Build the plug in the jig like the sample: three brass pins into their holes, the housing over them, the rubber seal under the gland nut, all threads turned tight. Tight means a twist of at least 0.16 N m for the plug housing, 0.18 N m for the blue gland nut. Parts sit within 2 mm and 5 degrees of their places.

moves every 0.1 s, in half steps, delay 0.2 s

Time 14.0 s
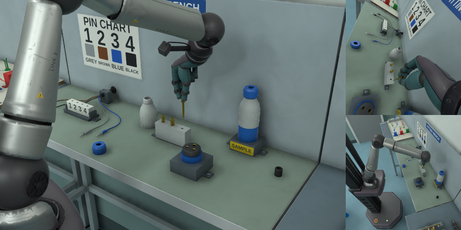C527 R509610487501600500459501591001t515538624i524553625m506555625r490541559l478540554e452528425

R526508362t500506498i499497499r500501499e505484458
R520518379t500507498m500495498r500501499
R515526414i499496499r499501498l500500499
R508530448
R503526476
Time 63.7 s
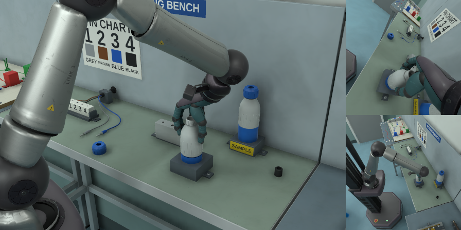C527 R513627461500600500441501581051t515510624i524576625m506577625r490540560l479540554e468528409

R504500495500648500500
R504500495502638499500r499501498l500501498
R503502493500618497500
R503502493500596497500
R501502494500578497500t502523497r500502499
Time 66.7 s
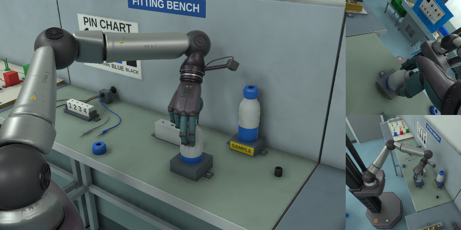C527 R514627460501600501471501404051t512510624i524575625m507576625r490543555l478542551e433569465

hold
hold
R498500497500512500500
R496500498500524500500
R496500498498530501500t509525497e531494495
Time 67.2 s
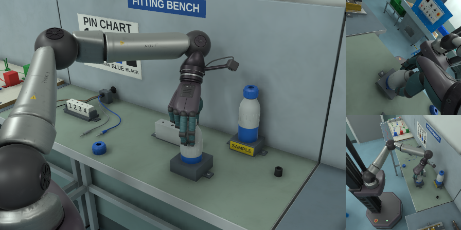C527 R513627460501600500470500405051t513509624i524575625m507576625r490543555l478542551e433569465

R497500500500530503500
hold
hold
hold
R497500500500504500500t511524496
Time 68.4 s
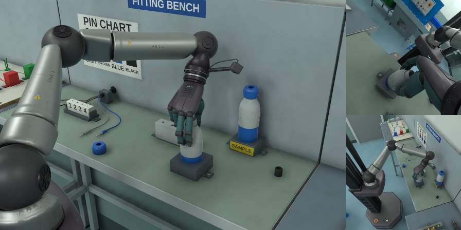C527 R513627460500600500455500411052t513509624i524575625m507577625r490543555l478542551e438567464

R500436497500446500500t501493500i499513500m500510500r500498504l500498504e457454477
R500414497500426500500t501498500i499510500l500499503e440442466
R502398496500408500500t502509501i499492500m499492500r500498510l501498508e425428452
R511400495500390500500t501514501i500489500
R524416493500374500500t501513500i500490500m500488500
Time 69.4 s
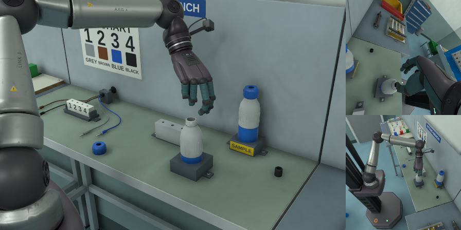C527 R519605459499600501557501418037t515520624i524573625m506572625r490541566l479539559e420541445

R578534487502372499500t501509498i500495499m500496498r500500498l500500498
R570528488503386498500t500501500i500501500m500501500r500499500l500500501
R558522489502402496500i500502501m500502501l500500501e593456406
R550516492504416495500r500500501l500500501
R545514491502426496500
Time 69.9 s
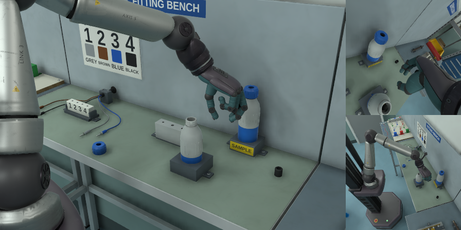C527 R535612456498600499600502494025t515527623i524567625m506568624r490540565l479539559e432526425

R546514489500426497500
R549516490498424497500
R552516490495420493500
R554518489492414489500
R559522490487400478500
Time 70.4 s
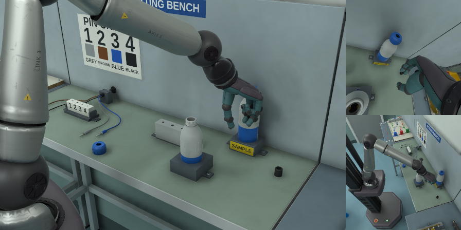C527 R544616455500600498588501547031t515524624i524570626m506570626r490540566l478539560e450522411

R565526488480388465500
R568530486482380454500e603536435
R569532483486378449500
R565538481493384449500
R561546482500394451500
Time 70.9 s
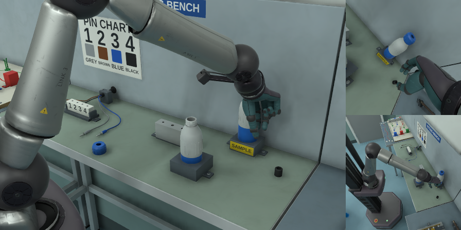C527 R556621453519598492539500592031t515524624i524570626m506570626r490540566l478539560e469526399

R547564484504418461500
R529582489506446474500
R514582495
R503568498
R500544500500496497500
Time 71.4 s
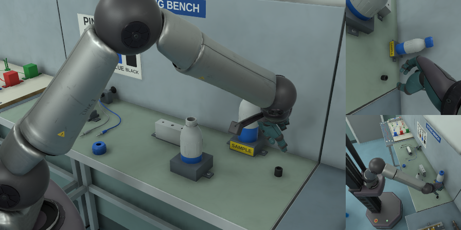C527 R569631451546588512475500597031t515524624i524570626m506570626r490540566l478539560e488537385

R499526498
hold
hold
hold
hold
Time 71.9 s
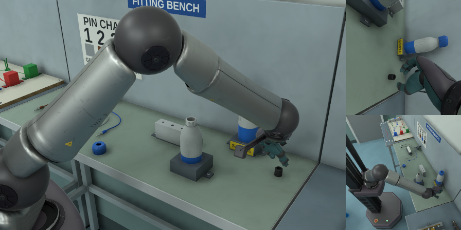C527 R569640451548587515470500595031t515524624i524570626m506570626r490540566l478539560e494542383

hold
hold
R497500500
R496500501
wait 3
R500514500
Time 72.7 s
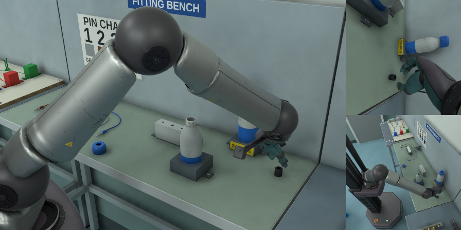C527 R569641451548587515470500595031t515524624i524570626m506570626r490540566l478539560e494542383

R500530500t500505500i500494500m500494500
R500542500
R497542500t500505500i500493500m500494500
R497530500t500504500i500493499m500494499
R497518500t500504500i500493500m500494500
Rt500504500i500494500m500495500
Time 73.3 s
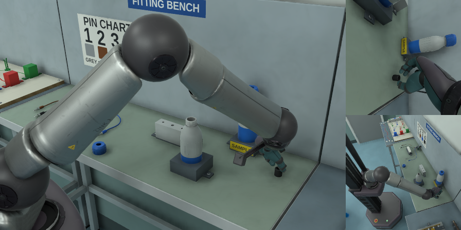C527 R569646451548587515470500595020t515529624i524564626m506564626r490540566l478539560e497545382

Rt500501500i500499500m500500499
Rt501506498i499499498m500499498r500500499l500500499
Rt502508497i499498498m500498498r500500497l501500497
Rt502508498i499497499m500496499
Ri500496499r500500497
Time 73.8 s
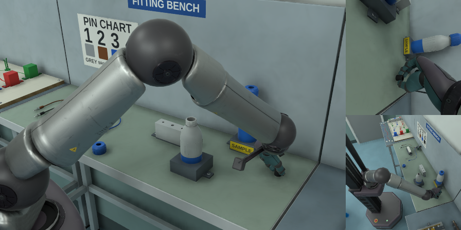C527 R569649451548587515470500595014t514530625i524559626m506560625r490540566l478539560e498547382

Rr500500497l500500498
Rl500500498
R499496498r500500497l500500498
R497484500r500500497l501501498
R490468500500498500500
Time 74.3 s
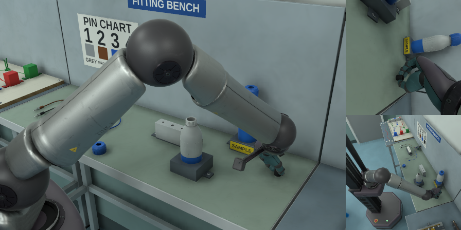C527 R569649451548587515470500595012t515532624i524559625m506560625r490540561l479539556e498547382

R471448503500494500500
R446432506500490500500r500501499l500501499
R420420512500486500500e433436503
R403416514500484500500e421430502
R392414517500482500500t500507498r499501499l500500499e413430502
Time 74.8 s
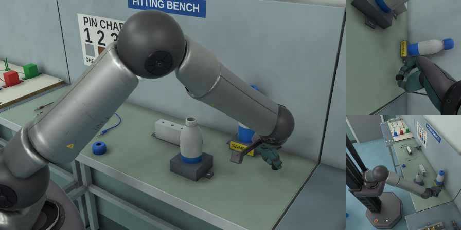C527 R566642452547587516468500595012t515532624i524559625m506559625r490540559l479541553e494542382

R389414516500480500500e410434500
R387414516500480500500
R387414516500480500500
R387414516500480500500
R388414515500480503500
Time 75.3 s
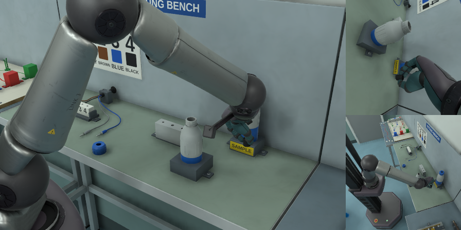C527 R546626455546586522457500590012t515532624i524559625m506560625r490542557l478541552e477528382

R388414515500480503500
R388420515500480503500
R397440514500482500500
R412466510500484500500
R441494507500488500500
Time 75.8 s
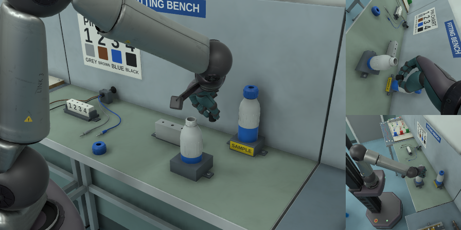C527 R524609459542587527445500584012t515532624i524559625m506560625r490542557l478541552e456519382

R466512504
R488518501
R494516499
R499508498
hold
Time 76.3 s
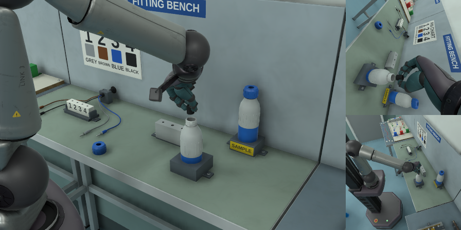C527 R512607461540587530439500579012t515532624i524559625m506560625r490542557l478541552e447517383

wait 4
R500498497
hold
hold
R502506496500500503500
R503512493
R503516493t502507498r500501500
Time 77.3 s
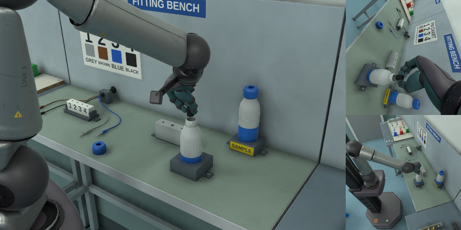C527 R512608461540587530439500579012t515532624i524559625m506560625r490542557l478541552e448517383

R501516494t501505499i499498499m500498499
R500512497t500502500i500499500m500499500r500501500
R500508497t499499500i500501500m500501500r500499500
Rt500497500i500503500m500503500r500499500
Rt500495500i500505500m500505500
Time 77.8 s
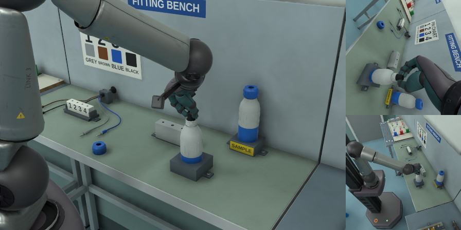C527 R513610460539587530439500579013t515531624i524560625m506560625r490542557l478541552e450518383

Rt500493500i500508500m500508500r500500503l500498502
Rt500496500m500506500r500500504l500498505
Rt500499500r500499503
Rr500500502l501500503
R499498498500498503500r500500502l501500502
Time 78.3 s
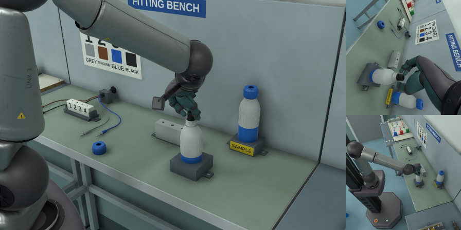C527 R513611460539587530439500579028t515525624i524568625m506568625r490541561l478539555e451518383

R500492500496494508500r500500502
R503484500489488515500r500500502l500500502
R508476501481480521500r500500502
R510472500474474526500t500506500i500495500m500495500r500499503
R510474500471472528500t500512500i500489500m500489500
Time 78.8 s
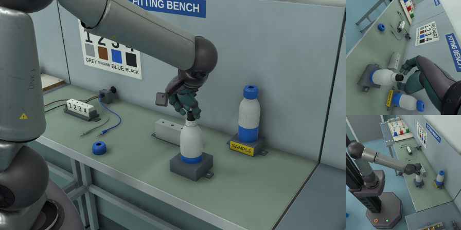C527 R513610460533590529436499577028t515525624i524569625m506569625r490541564l479539559e453518383

R510478500467472530500i500489500m500489500
R508486501466472529500t501504499i499498499m500498499r500500499
R506492501465472527500t500502500i499497500m500497500r500501500
R504496502469474522500t500502499i499498500m500498500
R501498502473478517500t500506498i500495499m500496499r500500497l501501498
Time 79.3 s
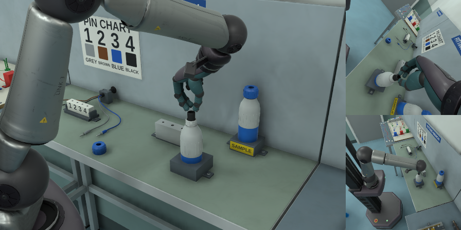C527 R514606460511598514423499563008t515536624i524559625m507559625r490540566l478539559e466523386

R500504500481486511500t500501500i500499500m500499500r500499500l501500500
R500510500490492507500t500503499i500499499m500499499r500500499l500500499
R499516498t500497501i500501501m500501501r500500502l500500501
R499520498t500502499i500498499m500498499r500500499l500500499
R499520498t500503499r500500497l500500498
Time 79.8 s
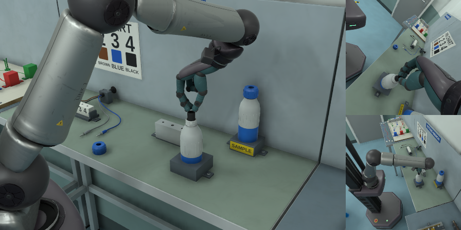C527 R514607460500600500416500554001t515540623i523556624m507556624r490540565l479539558e477529392

R499522498m500498499r500500497l501500497
R500524497r500500497
R500526497r500500497l501501498
Rl500500498
Ri500500501r500501497l500500498
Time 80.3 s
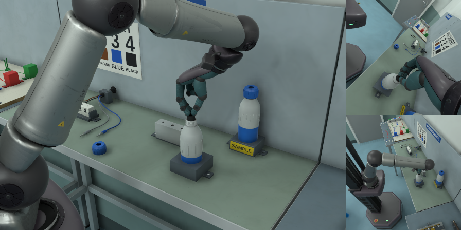C527 R514610460500600500415500553000t515541623i523554624m507554623r490540562l479539556e478530393

R500514497l500501498
hold
Rr499501499
hold
R503510498r500501499
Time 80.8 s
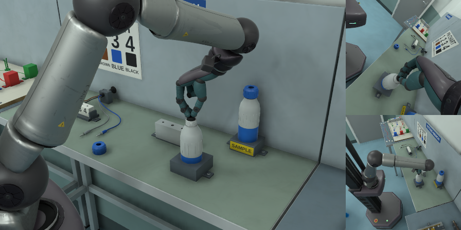C527 R514611460499600500415499553000t515541623i523553624m507554623r490541558l479541553e479530393

R503496498r500501499
R499478498
R482458505500494497500t500494501i500507501m500506501r500500501l500500501
R458444513502484499500t500481502i501518501m500518502r500500504l501499504
R424466524502472499500t500473502i500520501m500522502r500497505l501497504
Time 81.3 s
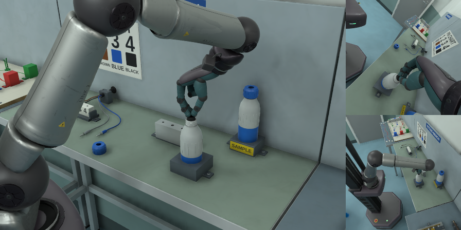C527 R514610460499600500415500553000t515542622i523554625m507554623r490542557l479541552e479530393

R399502534500464500500t500478501i500520500m500520501r500498506l500499505
R382536541500458500500r500499505l500500504
R375550544500454500500
R372556544500454500500
R372556544500454500500
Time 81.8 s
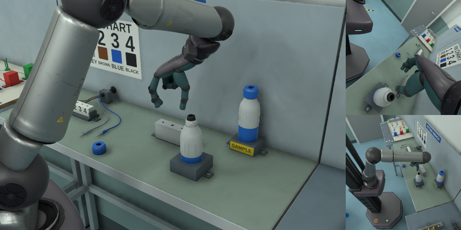C527 R498607466500600500406500535051t515514625i524580625m507580626r490540565l479539559e474527395

R372556544500454500500
R372556544500452500500
R372556544500452500500
R372558544501452502500
R375558544501454502500
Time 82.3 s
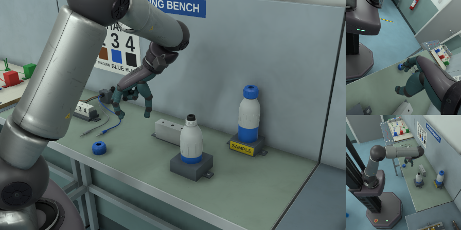C527 R473619476500600500400500504053t515513624i524581625m507581626r490540566l479539560e474529403

R378560542501456502500
R399570534500464500500e500538580
R426578523500474500500
R458572513
R479556505503492500500
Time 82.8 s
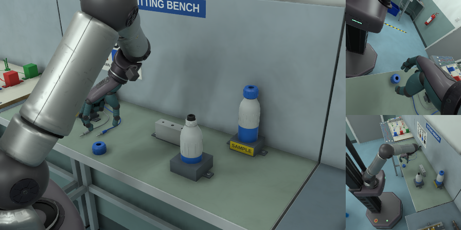C527 R450631484500600500403500475053t515513624i524581625m507581626r490540566l479539560e475535418

R492534499
R498520497
hold
hold
hold
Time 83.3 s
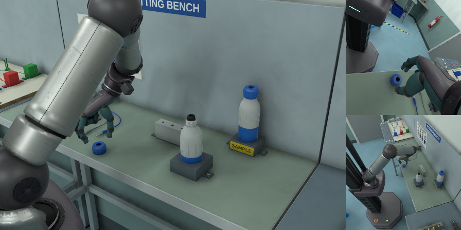C527 R446641485500600500405500470053t515513624i524581625m507581626r490540566l479539560e477540424

hold
R499508498
R499518498
R499532498
R500538497t500507500i500495500m500494500
R500536497
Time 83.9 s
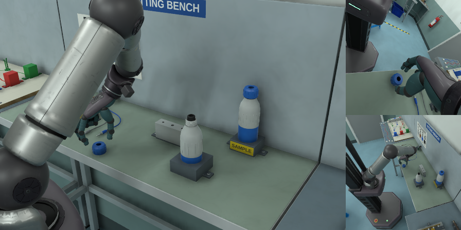C527 R446643486500600500405500470053t515513624i524581625m507581626r490540566l479539560e477541425

R499528498t500506500i500495500m500494500
R499518498t500504500i500495500m500494500
R499510498500500500500t500504500i500495500m500494500
Rt500504500i500496500m500494500
R500502497t500499499i500496500m500500499
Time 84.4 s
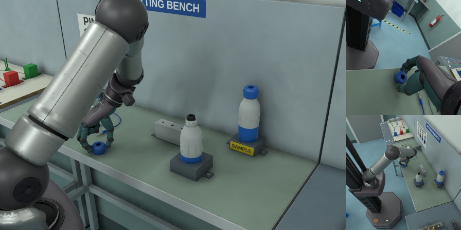C527 R446649486500600500405500470038t515520625i524574625m507572626r490540566l479539560e479544428

Ri500495500
Rt500504499i500501500m500497499
Rt501510499i500500499m500495499r500500499l500500499
Rr500500497l500500497
R500496497t501509499i499497500m499495499
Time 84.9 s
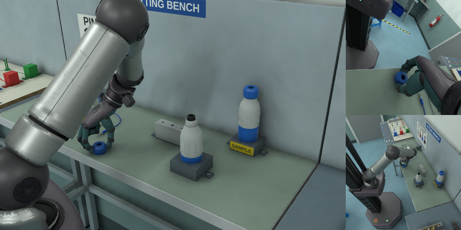C527 R446649486500600500405500470036t515519624i524571625m507571625r490540566l479539560e479544428

R502484496i499496500m499494499r500500497l501500497
R508468494t500508499r500500497l501501498
R528448488t500509499r500500497l501501498
R553434478r500500497l500500498
R580426468i500496499r500500497l500500498
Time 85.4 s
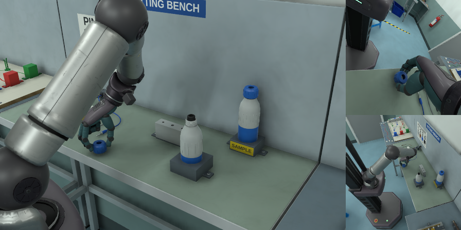C527 R447647485500600500405500470035t516521624i523571625m506570626r490540561l479540555e479543427

R597424461t499510498l500500498
R607422457m500494498r500501498l500501498
R610422455t500511498m500493498l500501498
R612420454t500512498i500495499r500501498
R613422455r499501499l500501499
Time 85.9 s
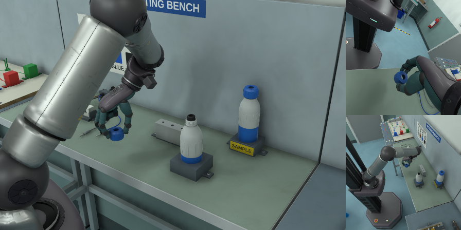C527 R463633479500600501405500470034t515521624i524571625m506570626r490541558l479541552e479537417

R613422455r499501499
R613422455r499502499
R613422455
R613422455
R613422455
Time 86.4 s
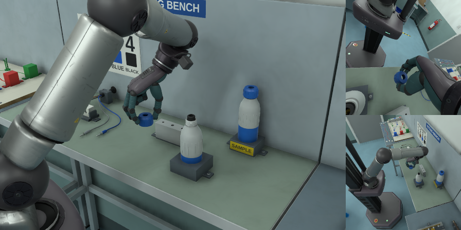C527 R485617471500600501405500470034t515521624i524571625m506570626r490542556l478542551e480534407

R610426455
R602444458
R587468464e523518501
R560496475
R533514484
